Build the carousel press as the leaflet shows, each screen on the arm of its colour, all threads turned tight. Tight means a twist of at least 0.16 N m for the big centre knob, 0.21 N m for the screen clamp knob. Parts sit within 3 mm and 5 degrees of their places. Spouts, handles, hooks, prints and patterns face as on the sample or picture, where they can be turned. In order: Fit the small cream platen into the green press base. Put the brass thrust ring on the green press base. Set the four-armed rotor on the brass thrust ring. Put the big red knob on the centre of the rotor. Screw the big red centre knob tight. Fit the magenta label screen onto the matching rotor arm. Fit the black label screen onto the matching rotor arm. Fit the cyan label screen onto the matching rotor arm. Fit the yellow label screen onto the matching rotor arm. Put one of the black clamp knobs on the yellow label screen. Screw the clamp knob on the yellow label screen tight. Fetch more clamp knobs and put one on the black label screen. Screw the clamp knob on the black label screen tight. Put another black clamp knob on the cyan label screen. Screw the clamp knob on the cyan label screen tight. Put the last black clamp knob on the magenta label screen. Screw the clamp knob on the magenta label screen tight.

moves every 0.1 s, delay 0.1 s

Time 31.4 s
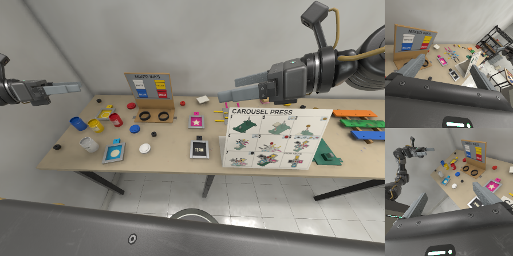C551 R517546312419547537551524582110e628539293 L402564344580524554560464428110e343584255 E505551

hold
R500497500 L500498500
R500492500e500492500 L500492500e500492500
R500484500e500484500 L500484500e500484500
R500477499e500477500 L500476499e500477500
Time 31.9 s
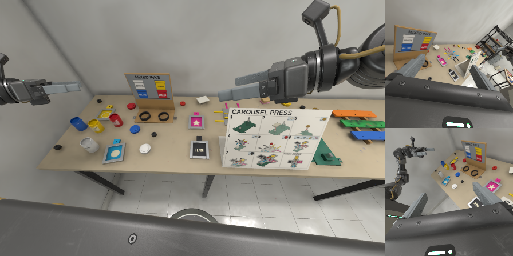C551 R517546312419547537551524582110e628540293 L402564344580524554559464428110e343585255 E505551

R500472499e499474500 L501472499e499474501
R500474500e500476500 L501474499e499476501
R500479500e500480500 L500479500e500479500
R500481500e501481500 L500481501e500480500
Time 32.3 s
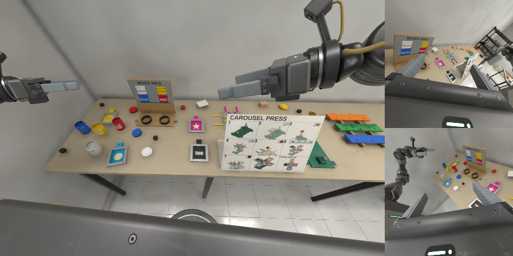C551 R517544313419547537551524582110e628538293 L402562344580524554559464428110e343583255 E505551

R500480500e500480500 L500480501e500480500
R501482500e500481500 L500482500e500482500
R501480499e500481500 L500480499e500481500
R500481499e500481500 L500481499e500481500
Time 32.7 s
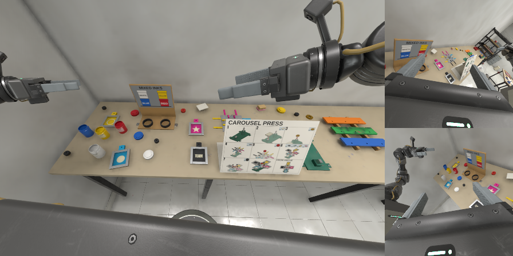C551 R517544312419547537551524582110e628538293 L402563344580524554559464428110e343583255 E505551

R500483500e500482500 L500483500e501482500
R500489500e501486500 L500488500e502486499
hold
hold
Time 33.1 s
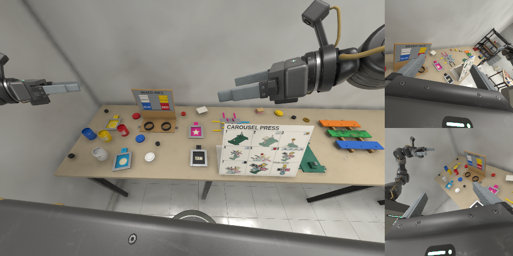C551 R517547312419547537551524582110e629540293 L402565344580524554560465428110e343584255 E505551

hold
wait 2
R500499500 E499500
E486500
E459501
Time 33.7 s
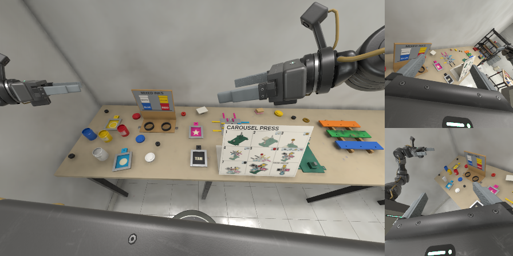C551 R517546312419547536551524582110e628539294 L401565344580524555560464428110e343584254 E505551

E429502
E410502
E414502
E439502
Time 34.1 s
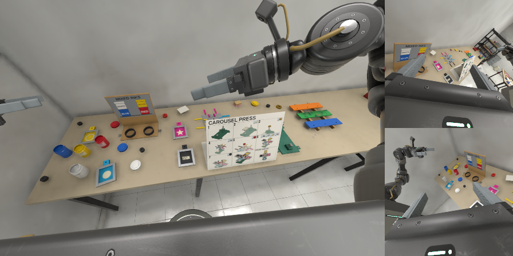C551 R497546315413547517531524592110e610539322 L378564319566524571575464444110e342584219 E492551

hold
hold
hold
hold
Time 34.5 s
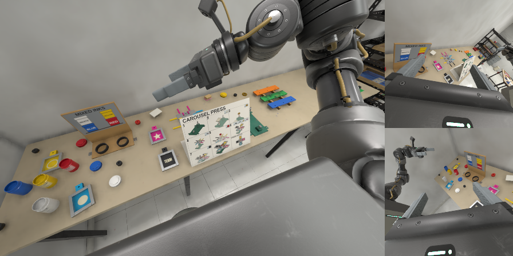C552 R479546314411547499511524596110e588539344 L361564293549524583585464460110e347584187 E480552

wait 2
E501500
E514500
E541500
E575500
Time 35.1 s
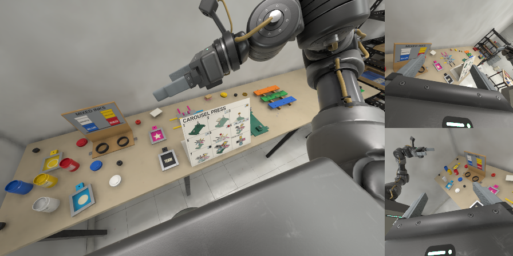C552 R484546314412547503516524596110e594539339 L365564299553524581583464456110e345584194 E483552

E604500
E618500
E614500
E591500
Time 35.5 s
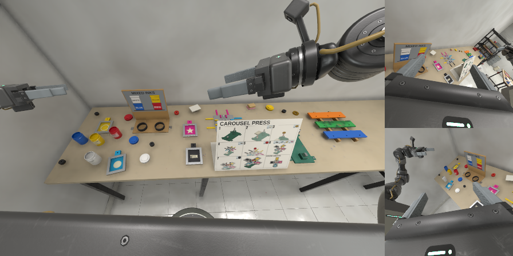C552 R517546313419547536551524582110e628539294 L401564344580524554560464428110e343584255 E505552

E556500
hold
hold
hold
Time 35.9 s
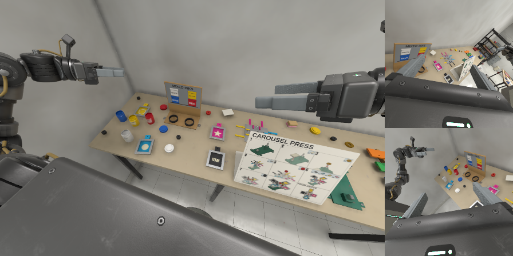C552 R537546305431547556570524567110e640539258 L433564364591524533540464415110e355584292 E520552

hold
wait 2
R498502502499500500500 L501502503498499500500
R495506505497500499500 L502506508495498499500
R491513511493501497500 L503513516491496498500
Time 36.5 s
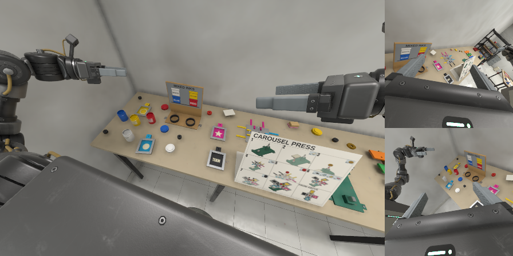C552 R537547306431548555571525566110e639539260 L434565366591525533540462417110e355583293 E520552

R487521517490502494500 L505520525486495498500
R485529524487504491500 L509529532480493499500
R485537528486505489500e469481532 L512535536477491500500
R491543531485508486500e468473527 L516541535475489502500e512489528
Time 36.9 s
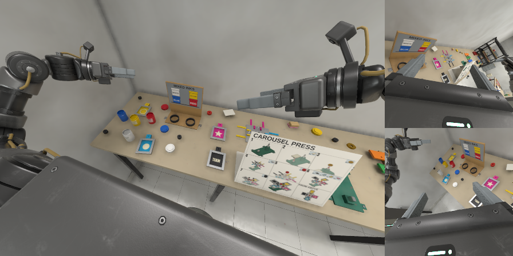C552 R531558314440564548576528558110e629534272 L438576377589532533546442433110e356577299 E520552

R500545532487510484500e467467522 L519542532475489504500e521501535
R511544534489513482500e466467519 L521542526476490507500e528507539
R520541534492514481500e466468516 L521541521479490510500
R527536533495514481500e467469512 L519538515482490513500
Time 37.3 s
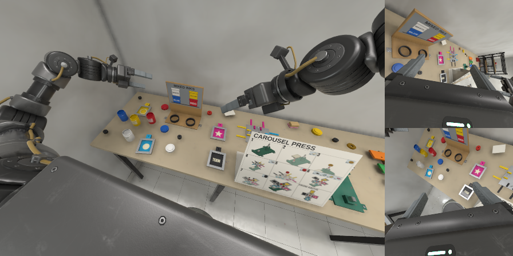C552 R533574326461581544588518543110e619525279 L445591387582548532557429459110e363578310 E520552

R531529530497514481500e469472510 L516535511484491515500e525494530
R530520524499512485500e475478506 L510531507487491516500e519486525
R526512518500509488500e481482503 L505528503490491518500e516482521
R518506511500506492500e488488501 L500524499493491519500e514481518
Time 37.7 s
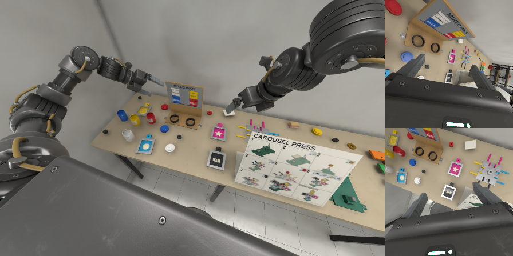C552 R544585337489589545596498527110e607515283 L450606392565570530575437483110e373577322 E520552

R510502505500503496500e493494501 L495520497495491520500e512480516
R504501502 L487517495497491521500e509479513
L482513492499492521500e507479510
L476510489501492521500e503478506
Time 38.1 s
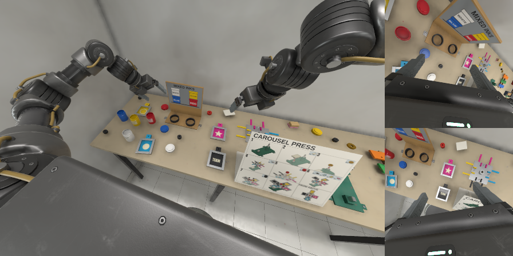C552 R548586340496589545597493523110e604511284 L447614391539587531591460497110e378569328 E520552

R500499499 L472507486503493520500e498473502
L468505483503494520500e494469499
L467502482503495518500e493467498
Re500500500 L471501483503496514500e494470496
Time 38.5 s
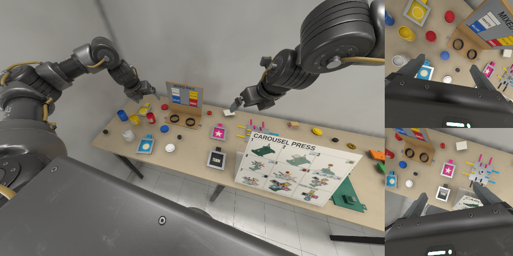C552 R548586340496589545597493523110e604512284 L434616384508592538599489506110e377555329 E520552

L477501486502497510500e495476495
L485501490501498507500e497485497
L492500495e501492500
L497500498500500502500
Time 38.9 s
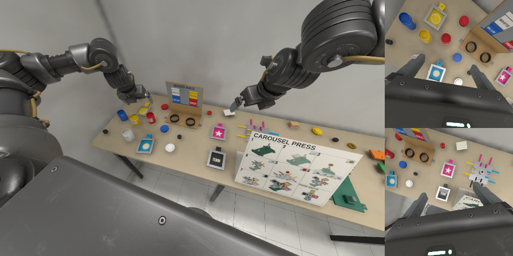C552 R548586340496589545597493523110e604511284 L427616380497591541600499509110e375548328 E520552

L499500499
hold
hold
hold
B499500497
